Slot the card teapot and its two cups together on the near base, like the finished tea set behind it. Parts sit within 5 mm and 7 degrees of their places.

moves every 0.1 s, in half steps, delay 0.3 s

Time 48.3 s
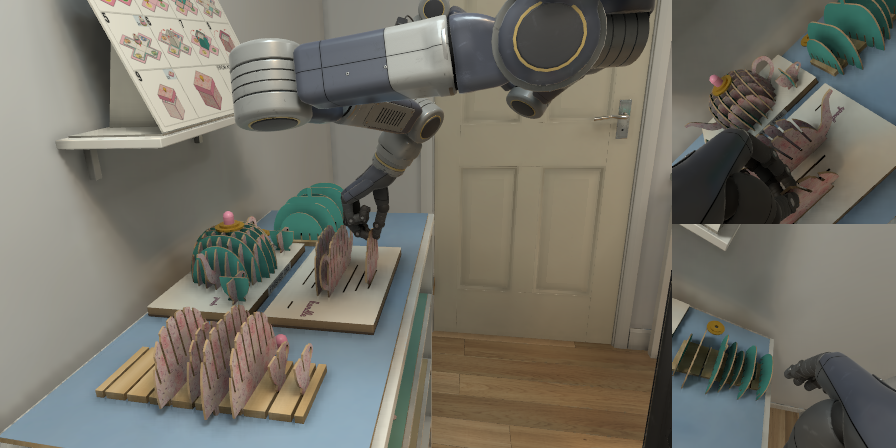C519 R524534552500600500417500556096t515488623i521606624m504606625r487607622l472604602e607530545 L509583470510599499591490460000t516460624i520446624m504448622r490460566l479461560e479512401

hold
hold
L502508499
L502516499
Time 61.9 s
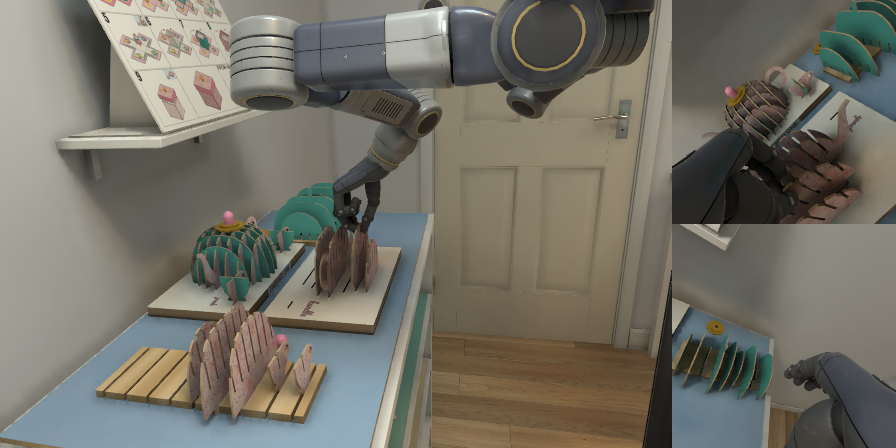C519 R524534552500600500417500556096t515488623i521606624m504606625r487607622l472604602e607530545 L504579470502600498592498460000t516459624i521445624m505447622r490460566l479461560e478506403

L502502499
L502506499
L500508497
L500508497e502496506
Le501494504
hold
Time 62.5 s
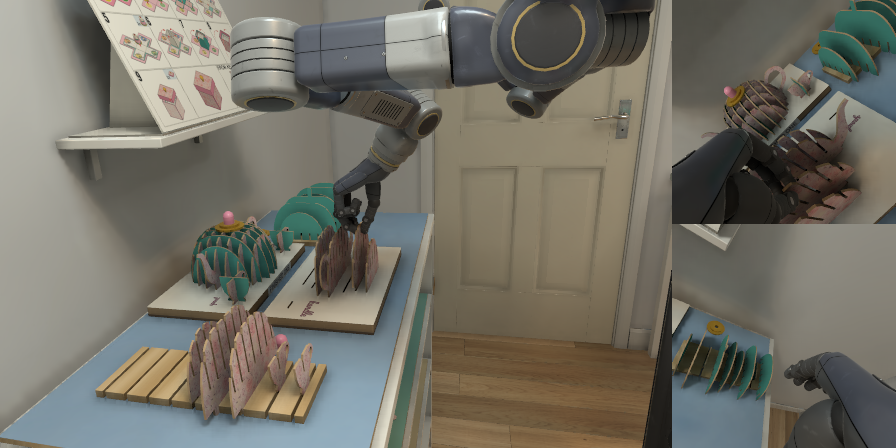C519 R524534552500600500417500556096t515488623i521606624m504606625r487607622l472604602e607530545 L504580470502600498592498460000t516459624i521445624m505447622r490460566l479461560e479506403

hold
hold
L503508498
L503516498
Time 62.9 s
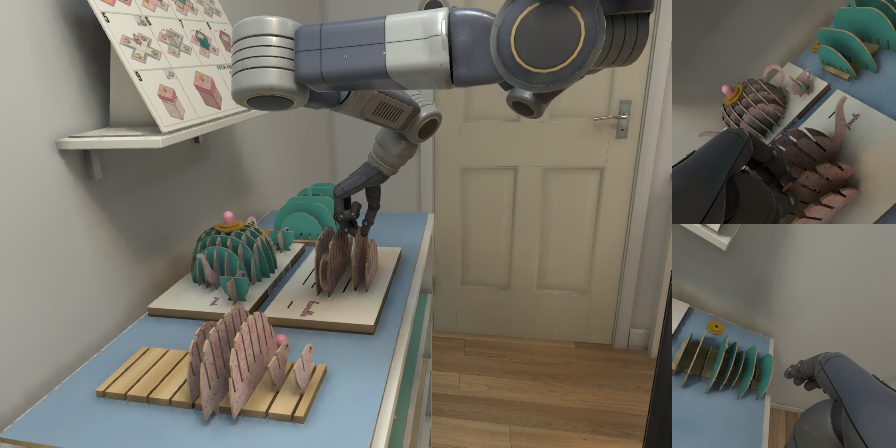C519 R524534552500600500417500556096t515488623i521606624m504606625r487607622l472604602e607530545 L504581470502600498592498460000t516459624i521445624m505447622r490460566l479461560e479506404

L500512497
hold
hold
hold
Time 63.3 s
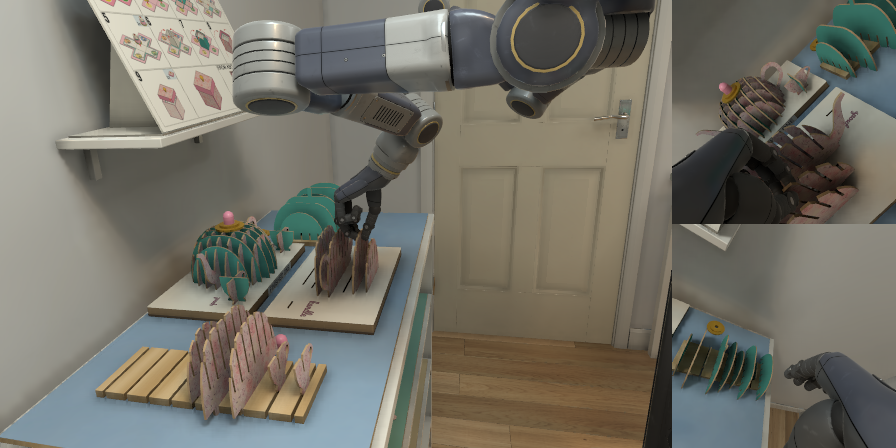C519 R524534552500600500417500556096t515488623i521606624m504606625r487607622l472604602e607530545 L504584470502600498592497460000t516459624i521445624m505447622r490460566l479461560e479507404

Lt499506500i500497500m500496501
Lt499505500i499497500
Lt499505500i499497500m500496501
Lt499505501i500497500m500495502
Lt499502501i501498501m500497502
Lt499500500i501501500m500499501
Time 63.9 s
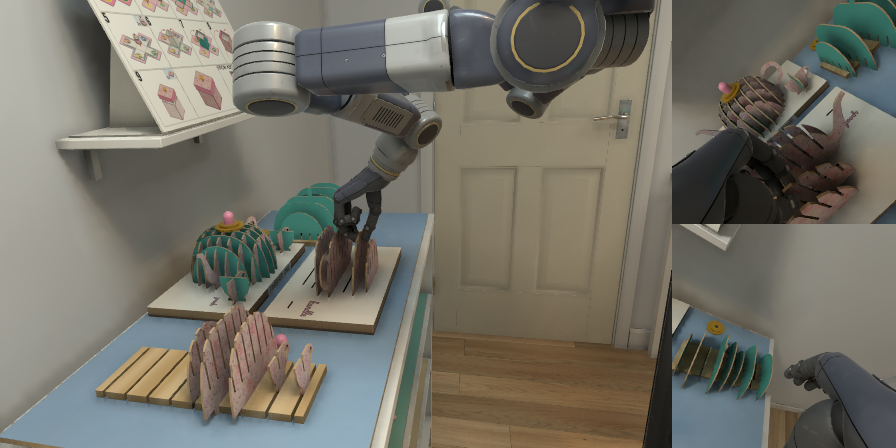C519 R524534552500600500417500556096t515488623i521606624m504606625r487607622l472604602e607530545 L504584470502600498592498460003t516462624i521443624m505445623r490460566l479461560e479507404

hold
Li500502500m499501500
Li500501500
hold
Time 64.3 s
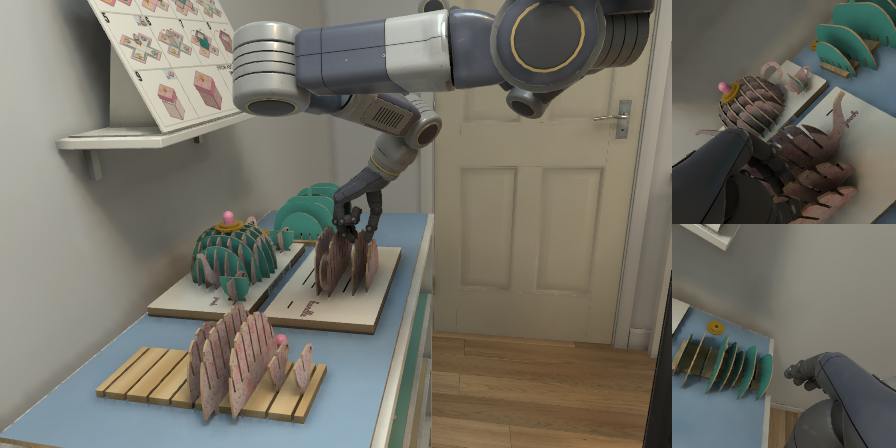C519 R524534552500600500417500556096t515488623i521606624m504606625r487607622l472604602e607530545 L504584470502600498592498460010t514466624i521440624m505441625r490460566l479461560e479507404

Li500500501
hold
L500496497t501502500i503497501m502498500
L500478497
L497458490m502498500
L480452465e489464453
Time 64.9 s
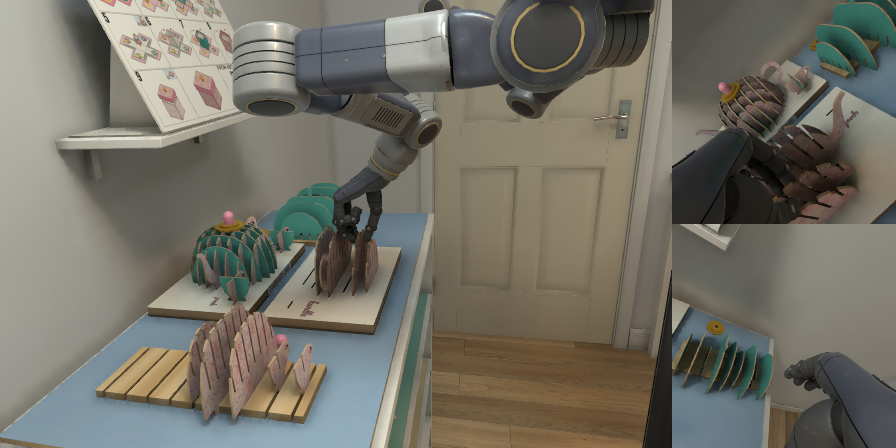C519 R524534552500600500417500556096t515488623i521606624m504606625r487607622l472604602e607530545 L504584470502600498592498460008t514465624i521442625m504441625r490460566l479461560e479507404

L464456440500498500500e489460417
L450474422e494466394
L446494413502498499500e503472379
L443502410502498499500e516472379
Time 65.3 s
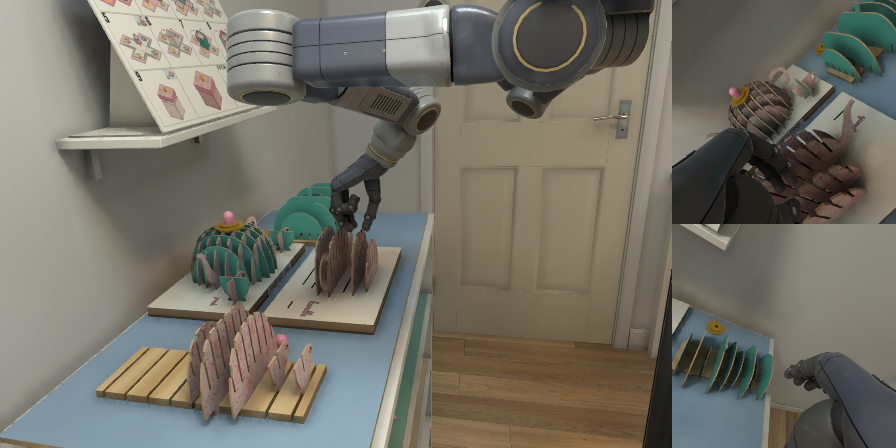C519 R524534552500600500417500556096t515488623i521606624m504606625r487607622l472604602e607530545 L502577467501600498592498460012t515467624i524439625m506439625r490460566l479461560e478503399

L443506410500496500500e525476382
L444504411500496500500e537476384
L444504411e547472388
L444504411500498500500e554470400
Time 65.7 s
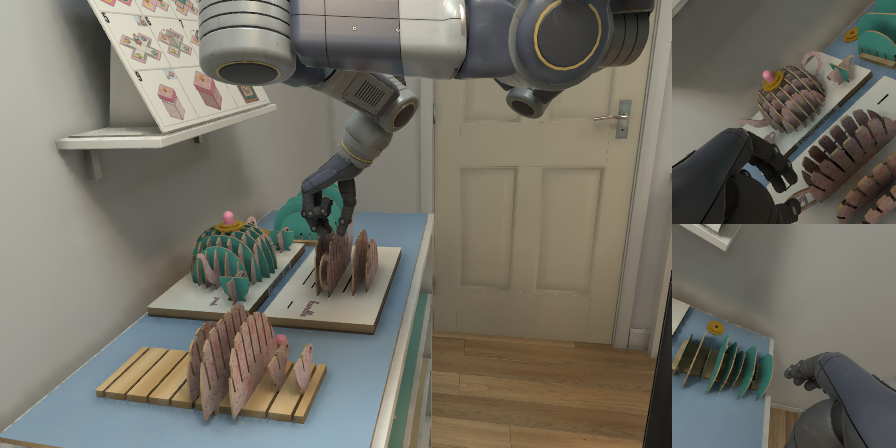C519 R523534552500600500417500556096t515488623i521606624m504606625r487607622l472604602e607530545 L490574449502600499592497462012t515467624i524439625m506439625r490460566l479461560e479496374

L444504411500496500500e559472412
L443504413e559470426
L443504413502498499500e561466438
L448502419502498499500e557484446
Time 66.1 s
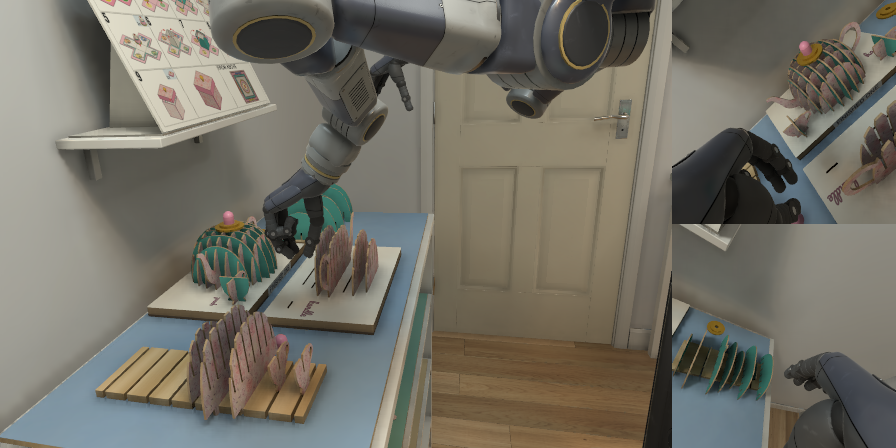C519 R523534552500600500417500556096t515488623i521606624m504606625r487607622l472604602e607530545 L477575430503600499593497464012t515467624i524439625m506439625r490460566l479461560e489490350

L454502427500496500500e547500456
L462502438e535496470
L469502450e523490485
L474500460e521500484
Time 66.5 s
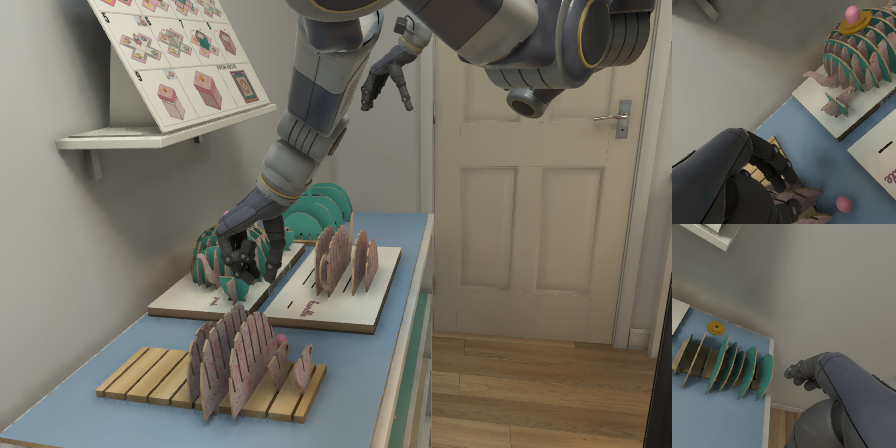C519 R523534552500600500417500556096t515488623i521606624m504606625r487607622l472604602e607530545 L465576411504600499594496465012t515467624i524439625m506439625r490460566l479461560e502484335

L480500467500498500500e518512484
L490500480e510512490
Le502506496
L502498499500500500500
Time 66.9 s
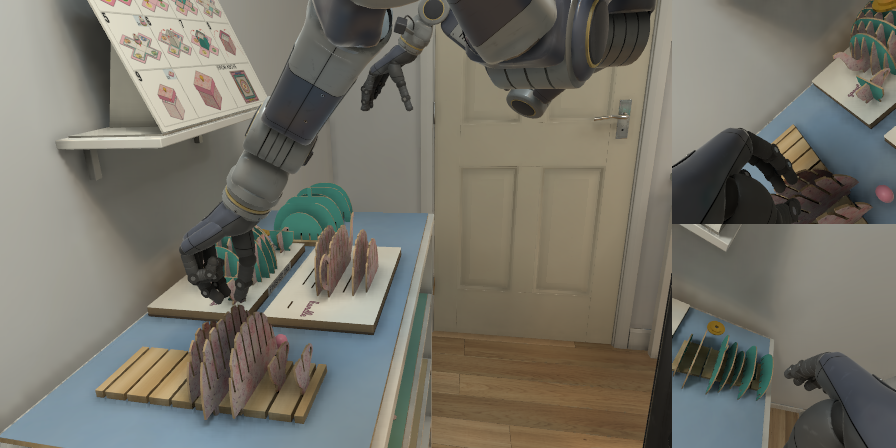C519 R523534552500600500417500556096t515488623i521606624m504606625r487607622l472604602e607530545 L457577399503600499594497466012t515467624i524439625m506439625r490460566l479461560e509483330

hold
hold
hold
hold
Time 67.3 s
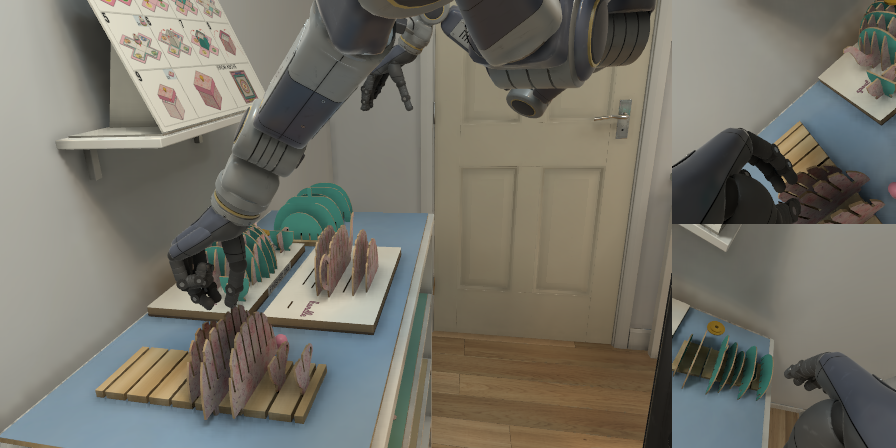C519 R523534552500600500417500556096t515488623i521606624m504606625r487607622l472604602e607530545 L456577397504600500594496467012t515467624i524439625m506439625r490460566l479461560e511485328

L506500501
hold
hold
L503498500
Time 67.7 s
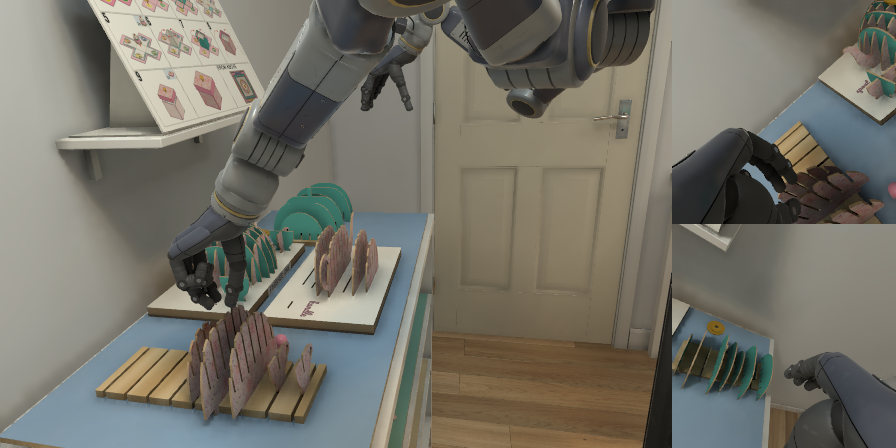C519 R523534552500600500417500556096t515488623i521606624m504606625r487607622l472604602e607530545 L456577397504600499594496467012t515467624i524439625m506439625r490460566l479461560e511484328

hold
hold
L502512499499500498500
L500524500
L500526500
